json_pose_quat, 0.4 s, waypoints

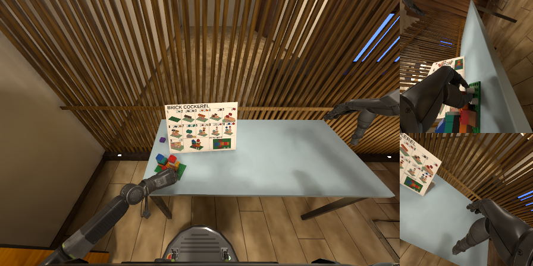R 394 -470 393, 0 0 -100, 100 0 0, 96, tips 15 -12 123, 21 106 124, 4 106 125, -13 107 122, -28 104 102. L 392 140 40, 65 -9 -75, -17 95 -25, 3, tips 15 -34 124, 16 -59 125, 7 -45 63, -10 -43 56, -22 -42 51. Base. Head 0 46. Camera 77 -2 705, 69 0 -73, 0 -100 0
{"right": {"position": [0.394, -0.470, 0.393], "rotation": [0.002, -0.706, -0.708, 0.001], "gripper": 0.096, "thumb": [0.015, -0.012, 0.123], "index": [0.021, 0.106, 0.124], "middle": [0.004, 0.106, 0.125], "ring": [-0.013, 0.107, 0.122], "little": [-0.028, 0.104, 0.102]}, "left": {"position": [0.392, 0.140, 0.040], "rotation": [0.338, -0.123, 0.928, -0.092], "gripper": 0.003, "thumb": [0.015, -0.034, 0.124], "index": [0.016, -0.059, 0.125], "middle": [0.007, -0.045, 0.063], "ring": [-0.010, -0.043, 0.056], "little": [-0.022, -0.042, 0.051]}, "base": [0.000, 0.000, 0.000], "head": [0.000, 0.801]}

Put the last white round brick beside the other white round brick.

{"left": {"position": [0.396, 0.136, 0.029], "rotation": [0.338, -0.125, 0.928, -0.095], "gripper": 0.000, "thumb": [0.017, -0.047, 0.120], "index": [0.018, -0.047, 0.121], "little": [-0.021, -0.042, 0.051]}, "head": [-0.001, 0.800]}
